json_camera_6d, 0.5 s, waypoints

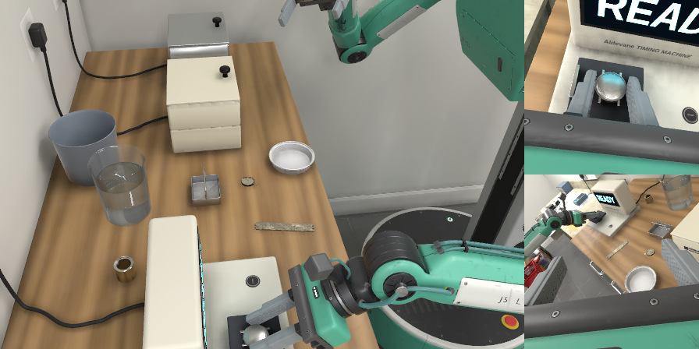R 95 -322 991, -36 78 -51, -84 -4 54, 110. L -5 219 678, -82 49 28, -13 -65 75, 35. Camera 674, 1 -76 -65
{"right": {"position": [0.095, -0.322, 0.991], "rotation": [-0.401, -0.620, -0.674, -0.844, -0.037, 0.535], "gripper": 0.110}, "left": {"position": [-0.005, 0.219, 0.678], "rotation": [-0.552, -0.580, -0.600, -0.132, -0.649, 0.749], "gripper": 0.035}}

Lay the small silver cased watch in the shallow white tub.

{"right": {"position": [0.095, -0.322, 0.991], "rotation": [-0.400, -0.621, -0.674, -0.844, -0.037, 0.535], "gripper": 0.110}, "left": {"position": [0.003, 0.162, 0.698], "rotation": [-0.553, -0.574, -0.604, -0.141, -0.649, 0.747], "gripper": 0.031}}
